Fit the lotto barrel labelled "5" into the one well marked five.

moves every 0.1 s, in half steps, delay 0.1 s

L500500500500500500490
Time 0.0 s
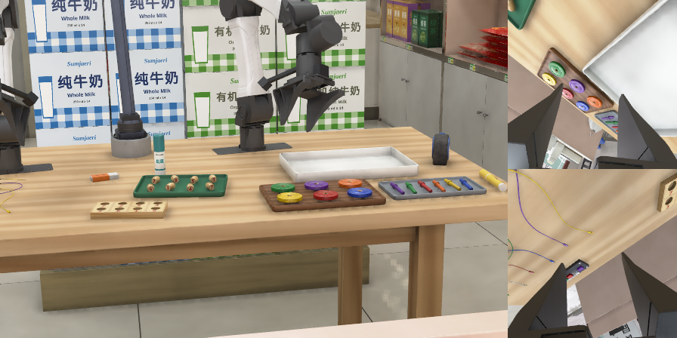C515 R373595664518589458591469472075 L521596711500588453574532559075

L490500497500504498500
L476500494498510494489
L451500490497520488500
L425498484497528486493
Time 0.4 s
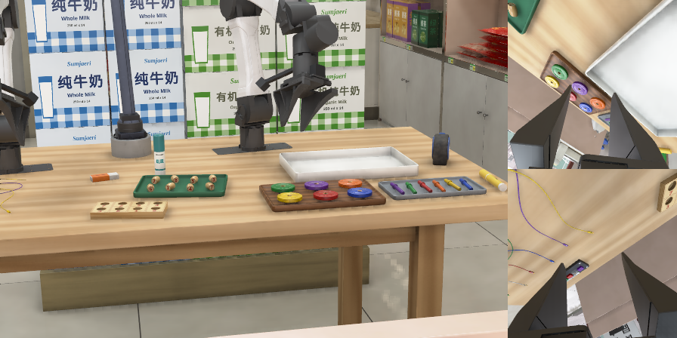C515 R373595664518589458591469472075 L518597710499588453578530555054

L405502478497534486500
L397510478499534484490
L393510477499536484500
L394504473497536484493
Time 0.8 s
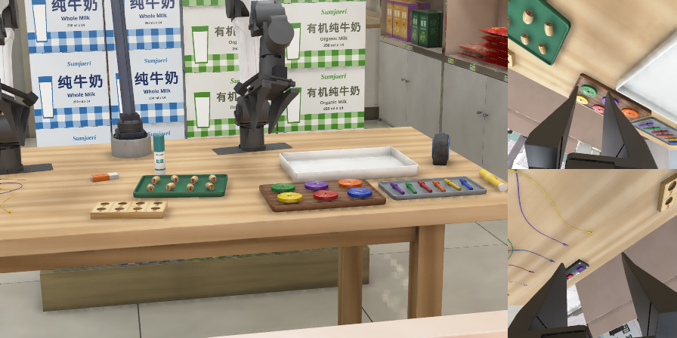C515 R373595664518589458591469472075 L499597705497588452591522535037

L398504470497536484500
L402508468495538482500
L408512470495538482500
L412518473495538484500
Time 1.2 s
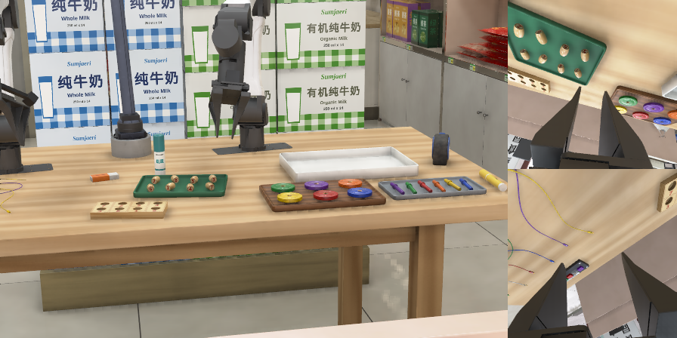C515 R373595664518589458591469472075 L479599701494587452599512510030

L422522476495536484500
L439522481495532486500
L459520487497526490500
L473516490499518492500
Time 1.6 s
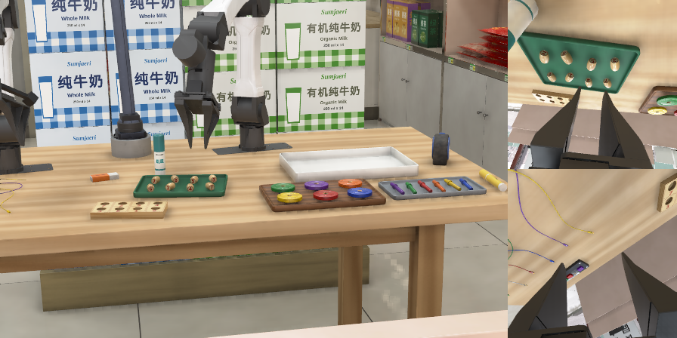C515 R373595664518589458591469472075 L466604698492587452599502487030

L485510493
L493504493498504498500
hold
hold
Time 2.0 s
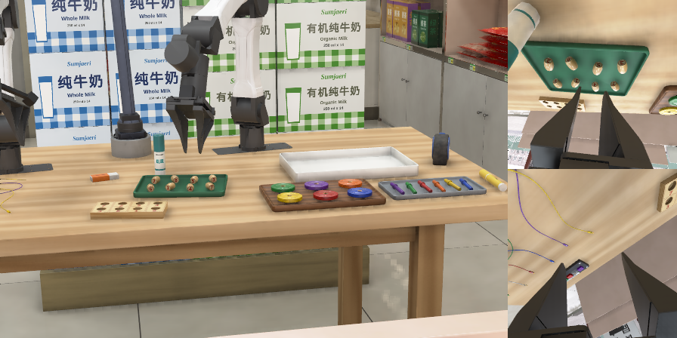C515 R373595664518589458591469472075 L463606697491588453598499481030

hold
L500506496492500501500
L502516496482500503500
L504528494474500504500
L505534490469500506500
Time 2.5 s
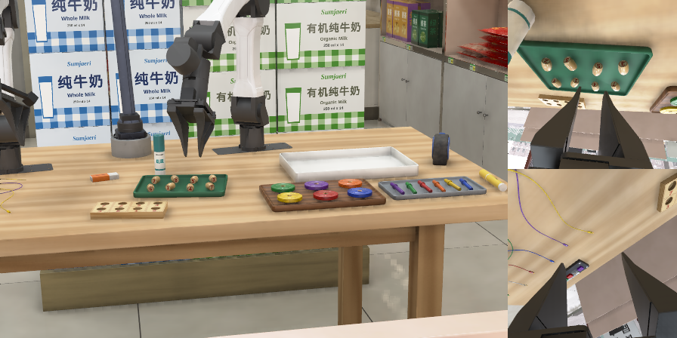C515 R373595664518589458591469472075 L464608697491584447598499482030

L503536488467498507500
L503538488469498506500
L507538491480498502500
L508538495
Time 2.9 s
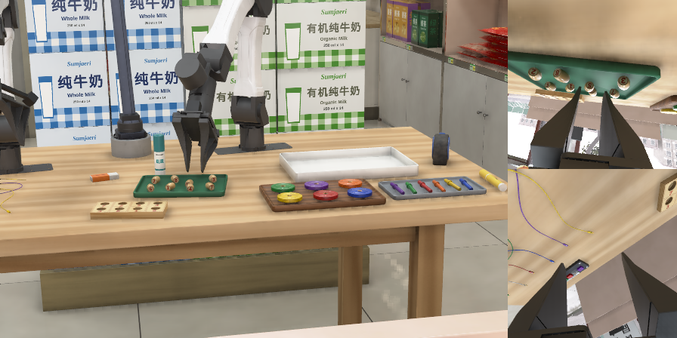C515 R373595664518589458591469472075 L464616694488572431599500483030

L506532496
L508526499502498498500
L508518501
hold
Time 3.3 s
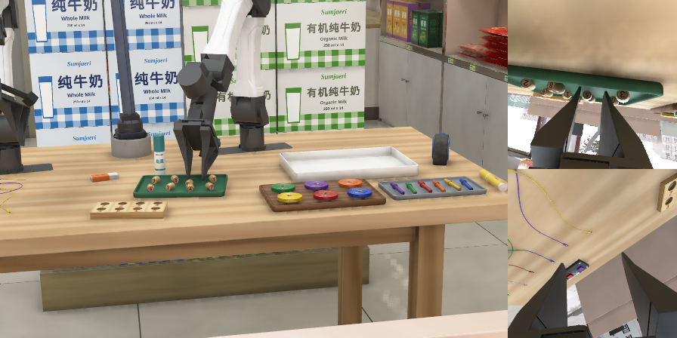C515 R373595664518589458591469472075 L465620693488570429599500484030

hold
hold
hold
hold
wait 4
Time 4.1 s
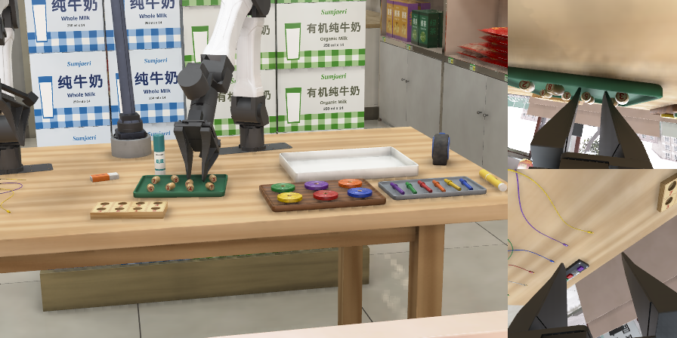C515 R373595664518589458591469472075 L465620693488570429599500484030

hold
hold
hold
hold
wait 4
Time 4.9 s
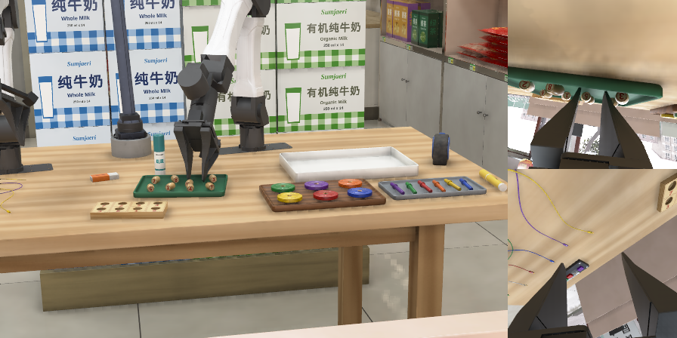C515 R373595664518589458591469472075 L465620693488570429599500484030

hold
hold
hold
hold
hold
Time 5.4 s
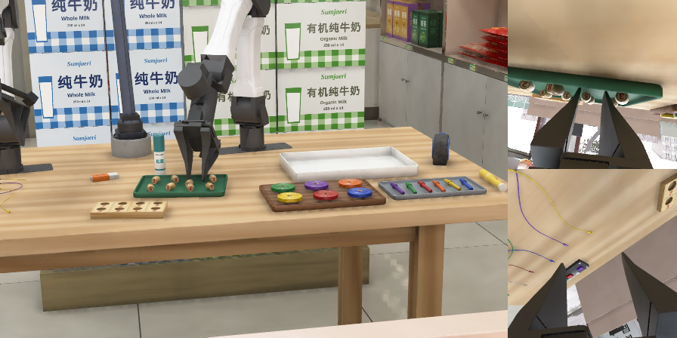C515 R373595664518589458591469472075 L465620693488570429599500484030

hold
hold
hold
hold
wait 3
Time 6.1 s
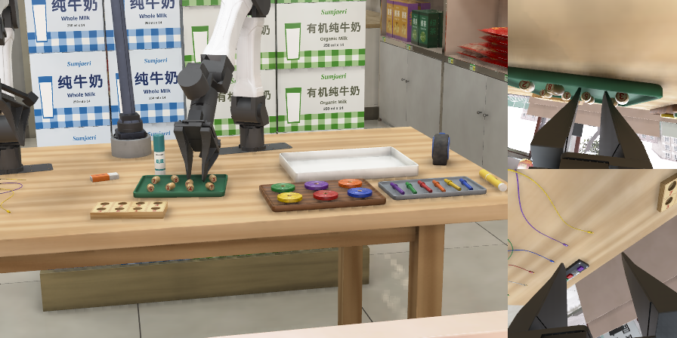C515 R373595664518589458591469472075 L465620693488570429599500484030

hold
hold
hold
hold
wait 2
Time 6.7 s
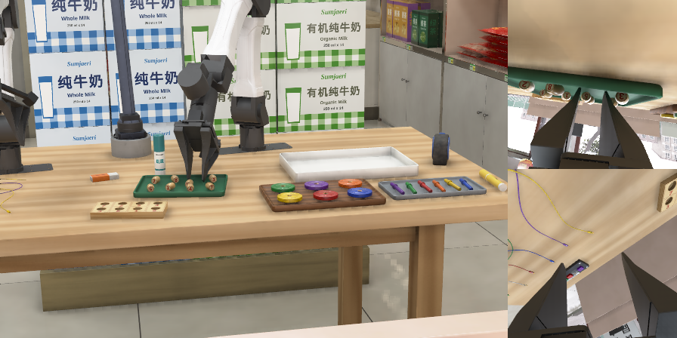C515 R373595664518589458591469472075 L465620693488570429599500484030

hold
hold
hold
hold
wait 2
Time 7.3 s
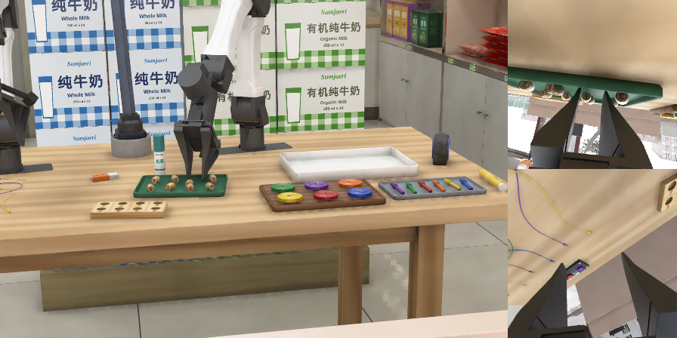C515 R373595664518589458591469472075 L465620693488570429599500484030

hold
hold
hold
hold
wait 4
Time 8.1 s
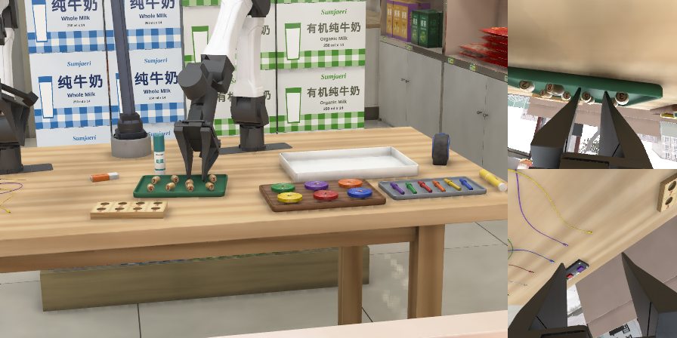C515 R373595664518589458591469472075 L465620693488570429599500484030

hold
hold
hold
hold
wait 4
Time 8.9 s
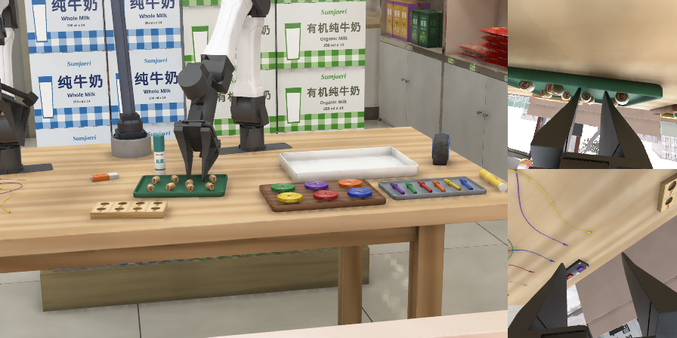C515 R373595664518589458591469472075 L465620693488570429599500484030

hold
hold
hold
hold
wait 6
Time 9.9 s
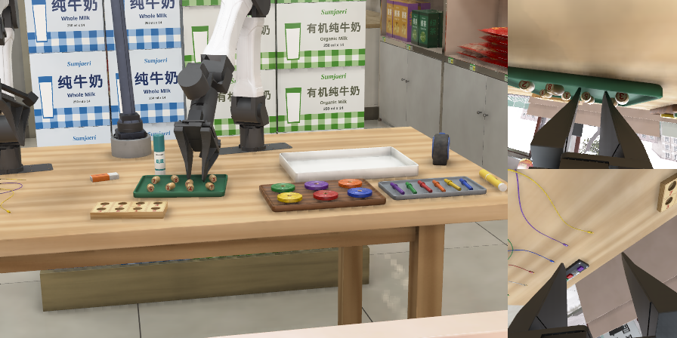C515 R373595664518589458591469472075 L465620693488570429599500484030

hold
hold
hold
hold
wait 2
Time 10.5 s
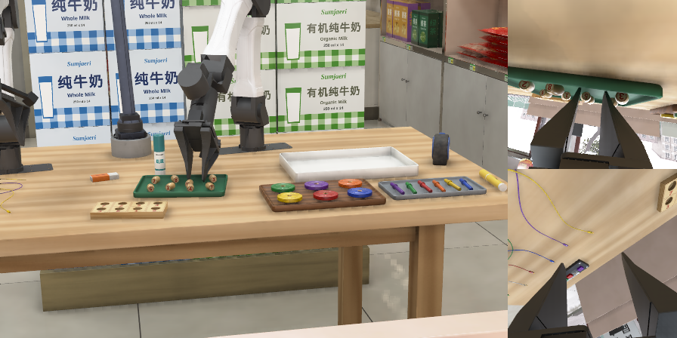C515 R373595664518589458591469472075 L465620693488570429599500484030

L494500498
L487494491502498500500
L488492479502498502500
L490492469500498504500
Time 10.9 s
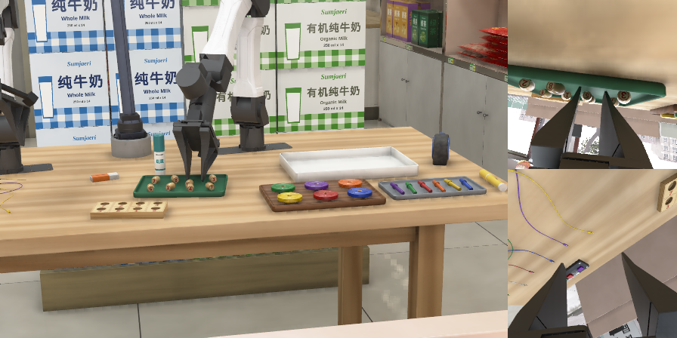C515 R373595664518589458591469472075 L464620692489570430599500485030

L489496465498500502500
L491502467498502502500
L494504475
L497504482
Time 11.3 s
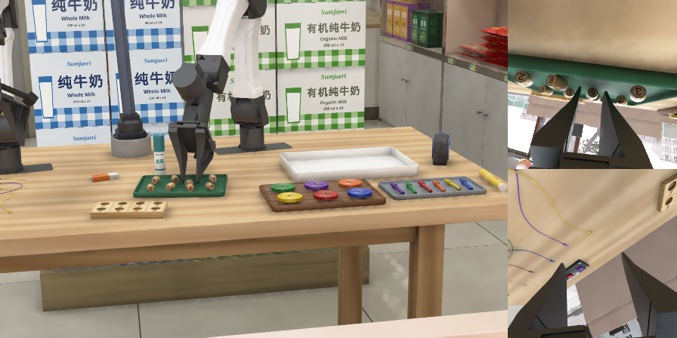C515 R373595664518589458591469472075 L462620687487570430599501484030

hold
hold
hold
hold
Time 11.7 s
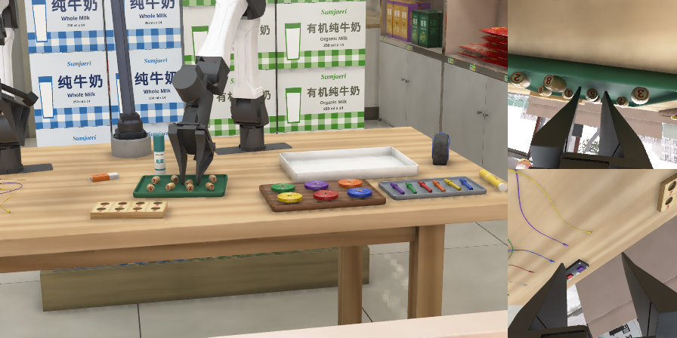C515 R373595664518589458591469472075 L462620686487570429599502484030

hold
hold
hold
hold
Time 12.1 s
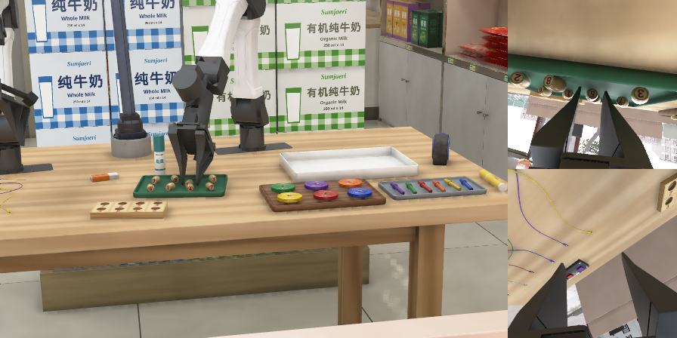C515 R373595664518589458591469472075 L462620686487570429599502484030

hold
hold
hold
hold
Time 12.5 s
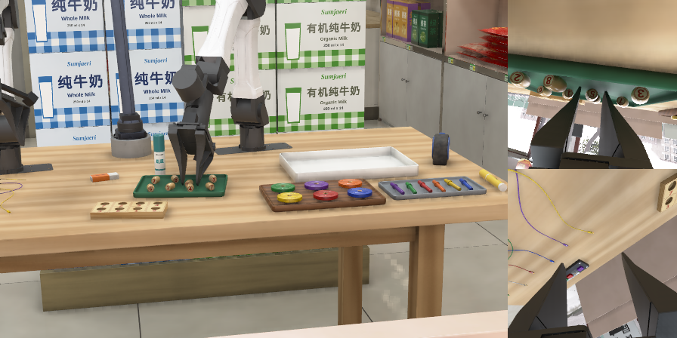C515 R373595664518589458591469472075 L462620686487570429599502484030

L497500492498500500482
hold
L498498494
hold
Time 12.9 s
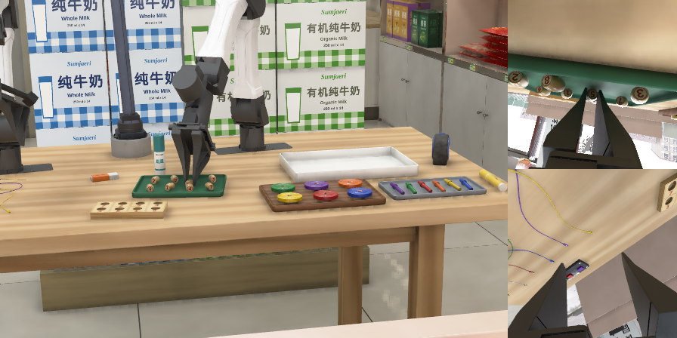C515 R373595664518589458591469472075 L462620686488569429599501484015

hold
L498500496500502500496
hold
hold
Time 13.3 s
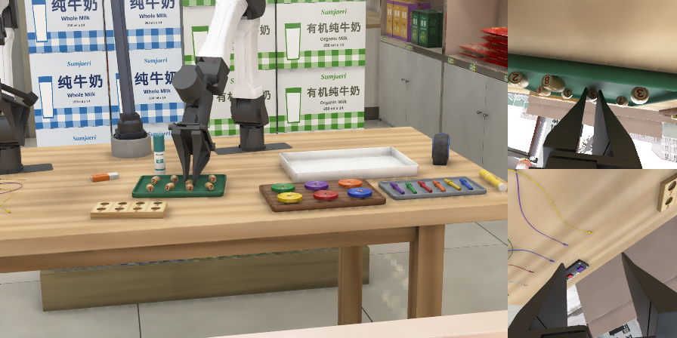C515 R373595664518589458591469472075 L462620686487569429599501484015

hold
L496480496500498504500
L496462496503494508500
L495450494515484515500
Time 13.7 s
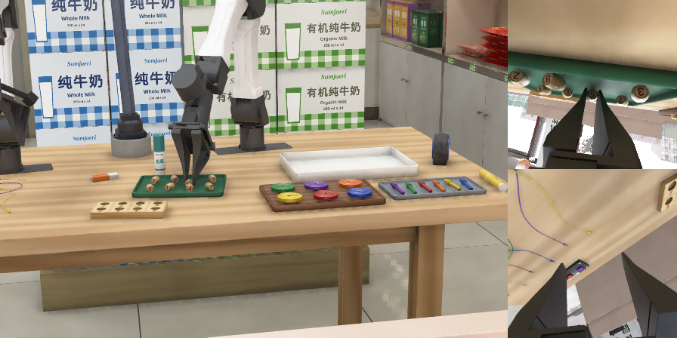C515 R373595664518589458591469472075 L462619686487570430599502485015

L495448490524472522500
L490444479532462531500
L486446471537458535500
L481454462541456537500
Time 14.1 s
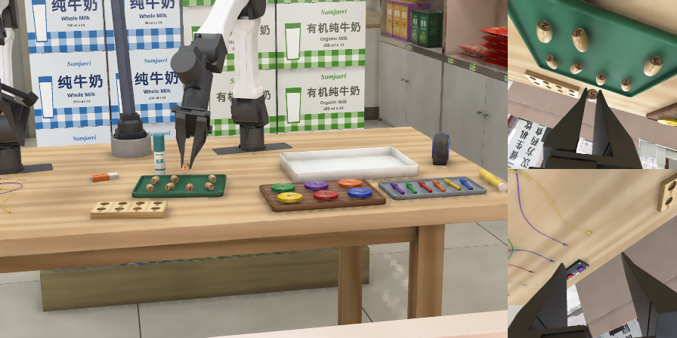C515 R373595664518589458591469472075 L460609683488579440598519506015

L479464460541454535500
L475474456543454536500
L474482452543454536500
L470488443541454537500
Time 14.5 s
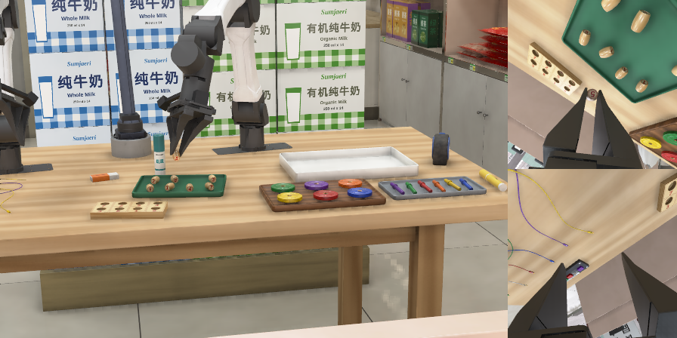C515 R373595664518589458591469472075 L456602675482590459583536542015

L468496443541454537500
L469504441543454538500
L470512443543454536500
L470520445543454536500
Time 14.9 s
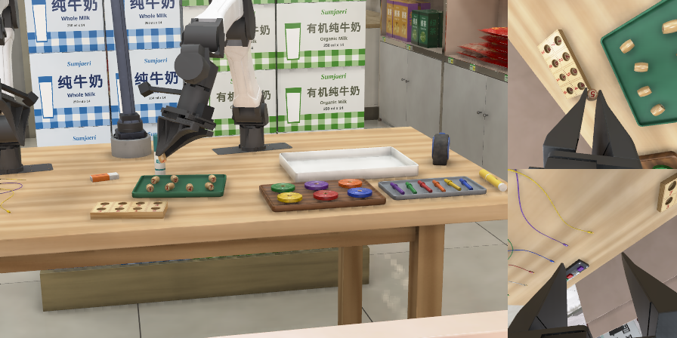C515 R373595664518589458591469472075 L449600664469592477556538574015

L472524450543454536500
L474530454543454538500
L475534456543454538500
L481540466541456535500
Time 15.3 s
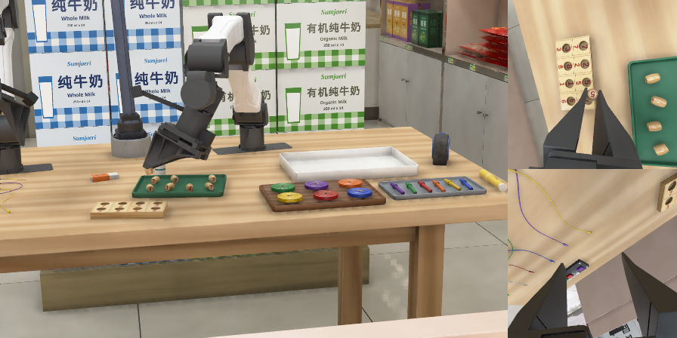C515 R373595664518589458591469472075 L444604654451587489521524595015

L486542475538460531500
L491528483528468526500
L495514488520474522500
L498514494515482515500
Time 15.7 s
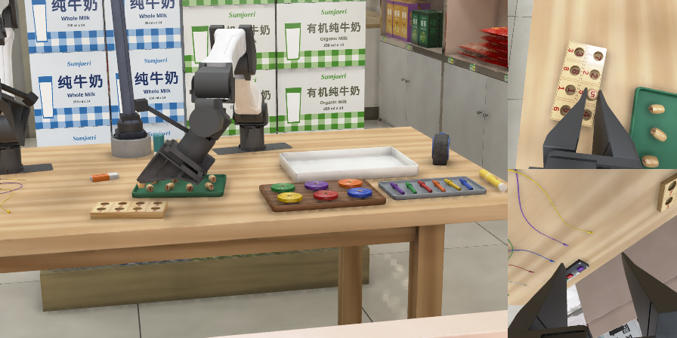C515 R373595664518589458591469472075 L441609649437577492494505600015

L500510500509490509500
L500500498504496506500
hold
hold
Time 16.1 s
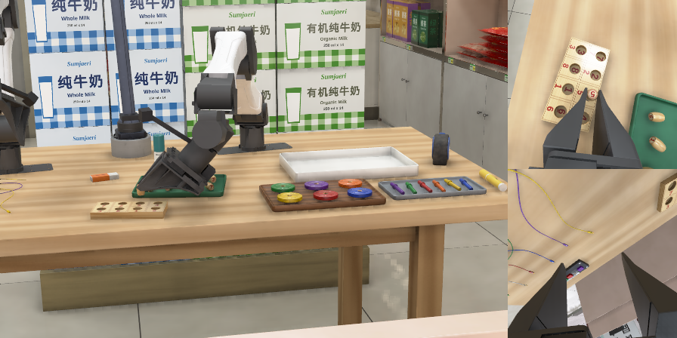C515 R373595664518589458591469472075 L440612649434575494488498599015

hold
L494508504500502502500
L487524507500506500500
L492534505
L492538503
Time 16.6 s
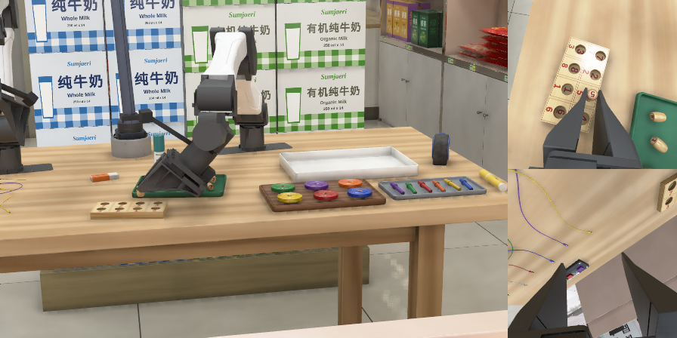C515 R373595664518589458591469472075 L439613649434575494490498599015

L492540505504502498500
L493542507
L496536506
L498528504
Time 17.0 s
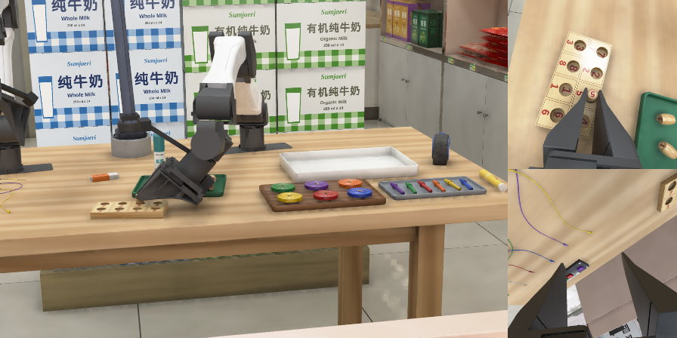C515 R373595664518589458591469472075 L439618649434575495490498599015

hold
hold
L498518504502500500510
L498518504502500500507
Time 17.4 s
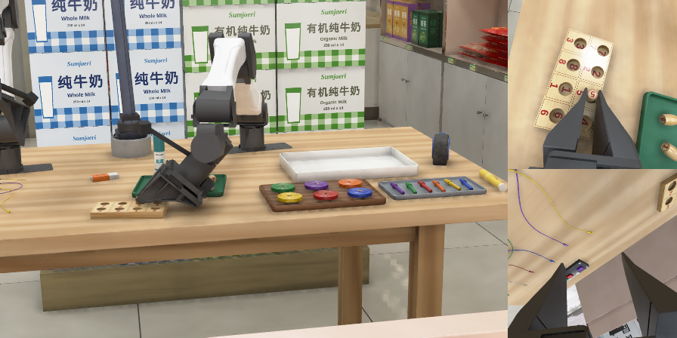C515 R373595664518589458591469472075 L439618649434575495490498599017

L498514506502502498509
L500492504500502498500
L502466500498500498500
L506446498
